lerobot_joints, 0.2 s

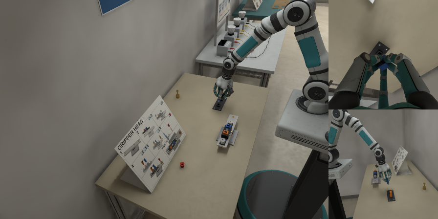R joints 5 22 122 0 26 4, 540 -40 122, 17 -1 -99, 97 -15 17, 20, tips 0 -18 147, 16 -5 146, 10 15 147, -10 15 147, -16 -5 147. Torso joints 758. Base. Camera 113 1067 1004, 49 -59 -64, -82 -57 -9
{"j1.pos": 4.9, "j2.pos": 22.5, "j3.pos": 122.0, "j4.pos": 0.2, "j5.pos": 25.7, "j6.pos": 3.8, "grip.pos": 13, "thumb_x.pos": 0.0, "thumb_y.pos": -18.4, "thumb_z.pos": 147.5, "index_x.pos": 15.5, "index_y.pos": -4.6, "index_z.pos": 146.2, "middle_x.pos": 9.8, "middle_y.pos": 15.4, "middle_z.pos": 146.9, "ring_x.pos": -9.6, "ring_y.pos": 15.4, "ring_z.pos": 147.2, "little_x.pos": -16.5, "little_y.pos": -4.8, "little_z.pos": 147.2, "t1.pos": 758.3, "forward.pos": 0.0, "left.pos": 0.0, "turn_left.pos": 0.0}

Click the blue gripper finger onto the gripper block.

{"j1.pos": 1.7, "j2.pos": 14.7, "j3.pos": 132.4, "j4.pos": 2.5, "j5.pos": 14.6, "j6.pos": 16.7, "grip.pos": 4, "thumb_x.pos": 0.0, "thumb_y.pos": 2.3, "thumb_z.pos": 136.1, "index_x.pos": -6.7, "index_y.pos": 1.7, "index_z.pos": 130.6, "middle_x.pos": -3.3, "middle_y.pos": -7.4, "middle_z.pos": 130.9, "ring_x.pos": 2.6, "ring_y.pos": -8.4, "ring_z.pos": 131.2, "little_x.pos": 9.2, "little_y.pos": 3.4, "little_z.pos": 129.8, "t1.pos": 758.3, "forward.pos": 0.1, "left.pos": -0.1, "turn_left.pos": 0.0}
